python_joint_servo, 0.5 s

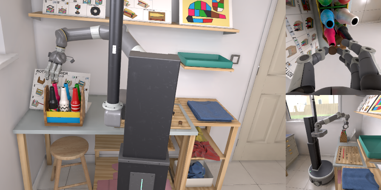R joints -24 66 62 62 -67 83 -130, 456 608 298, -16 21 -97, -99 0 16, 21, tips 0 -26 176, 30 33 178, 0 18 179, -30 32 178. Torso joints 844. Base. Camera -971 51 814, 92 -2 -38, 1 -100 9
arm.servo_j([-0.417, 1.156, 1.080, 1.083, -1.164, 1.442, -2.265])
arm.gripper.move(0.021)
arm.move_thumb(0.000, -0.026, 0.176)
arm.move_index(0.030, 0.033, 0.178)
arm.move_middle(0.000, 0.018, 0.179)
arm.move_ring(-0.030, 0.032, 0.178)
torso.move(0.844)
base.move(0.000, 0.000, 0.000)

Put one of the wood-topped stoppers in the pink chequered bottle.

arm.servo_j([-0.397, 1.160, 1.095, 1.157, -1.215, 1.376, -2.188])
arm.gripper.move(0.006)
arm.move_thumb(0.000, -0.013, 0.172)
arm.move_middle(0.000, 0.001, 0.172)
arm.move_ring(-0.030, 0.033, 0.178)
